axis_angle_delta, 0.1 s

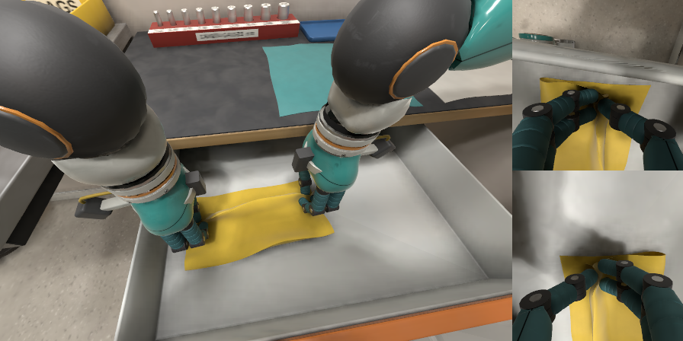R 295 -122 740, -1 -1 -100, -100 -8 2, 0, tips 0 -9 143, 12 8 145, -12 9 145. L 272 80 739, -2 0 -100, 99 10 -2, 0, tips 0 9 143, 12 -8 144, -12 -8 145. Base. Head -8 57. Camera 177 -10 1028, 53 -8 -84, -14 -99 0

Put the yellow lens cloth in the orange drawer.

right position: 0.4 0.0 0.0; gripper: 4.2; thumb: 0.0 -2.0 0.2; index: 0.0 2.0 0.1; middle: 0.0 1.9 0.2
left position: 0.3 0.1 0.0; gripper: 4.3; thumb: 0.0 2.1 0.1; index: 0.0 -2.2 0.2; middle: 0.0 -2.0 0.1
base: 0.0 0.0 0.0
